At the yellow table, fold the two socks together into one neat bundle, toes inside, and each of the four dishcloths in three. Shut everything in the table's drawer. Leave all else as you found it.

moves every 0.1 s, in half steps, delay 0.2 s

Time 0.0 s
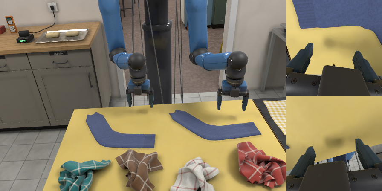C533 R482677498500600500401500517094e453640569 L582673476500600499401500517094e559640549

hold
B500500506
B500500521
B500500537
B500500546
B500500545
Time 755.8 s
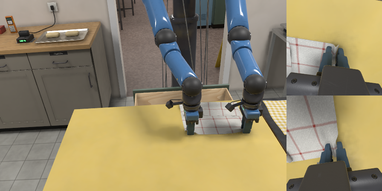C533 R535686456500600504497504400014e515608529 L592686454500600504496504400014e600611529

hold
hold
hold
R500502500500500500497 L500502500498500500497
R500500500 L500500500
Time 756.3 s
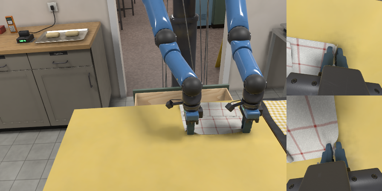C533 R535686456500600504497504400010e515608529 L592686454500600504496504400010e600611529

R500498500500500500497 L500500500500500500497
R500498500 L500498500
R500498500 L500496500
R500496500 L500496500
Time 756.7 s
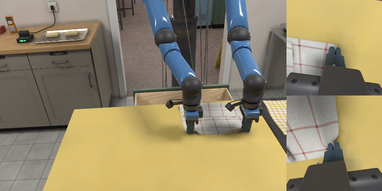C533 R535686456500600504497504400003e515608529 L592686454500600504496504400002e600612530

L500496500
hold
hold
hold
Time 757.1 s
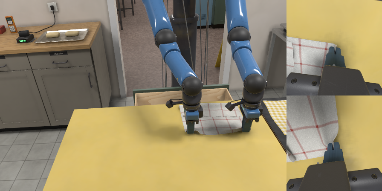C533 R535686456500600504497504400003e515608530 L592686454500600504496504400002e600612530

R500492506498500500500 L500492504498500500500
R500484512496500500500 L500484512496500500500
R500476518494500500500 L500478520494500500500
R500470522492500500500 L500472524492500500500
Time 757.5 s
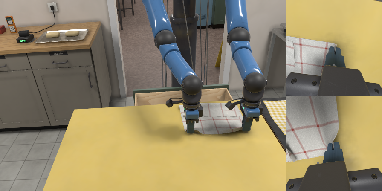C533 R535685457500600503497503400003e515610531 L592684454500600503496503400002e600613531

R500470526490500500500 L500472526490498500500
R500472524488498500500 L500472526490498500500
R498474524488498502500 L500474526488500500500
R498474526488500502500 L500474526488500500500
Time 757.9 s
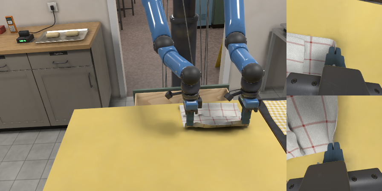C533 R535678462500600494497494400003e513621543 L592677460500600495497495400002e600623543

R500472526486500500500 L500472528486500500500
R502470526484500500500 L500470528484500500500
R500470528482500500500 L500472528482500500500
R498472528480500500500 L500472530482500500500
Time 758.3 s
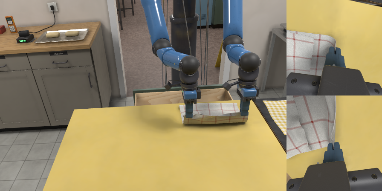C533 R535671468500599483497483401003e512629553 L592671466500599483497483401002e601630553

R500478528480500500500 L500478530480500500500
R500484530480500502500 L500484530478500502500
R500496530478500502500 L500496530478500502500
R500506530476500500500 L500506530478500500500
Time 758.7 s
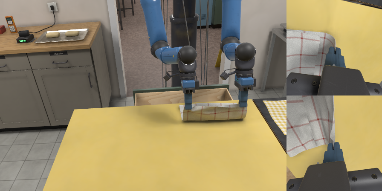C533 R535667474499595470498470405003e510633562 L592667472499595470497470405002e602635563

R500514530476500500500 L500514530476500500500
R500520532476500500500 L500520532474500500500
R498524532474500500500 L500524532474500500500
R500524532474500500500 L500526532474500500500
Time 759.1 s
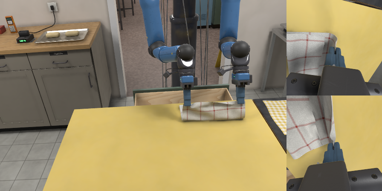C533 R535668480499589454498454411003e507639576 L592668479498589454497454411002e604640579

R500524532476500500500 L500526532476500502500
R500524530478500500500 L500524530478500502500
R500522530480500500500 L500522530480500500500
R500522530480500500500 L500522530480500500500
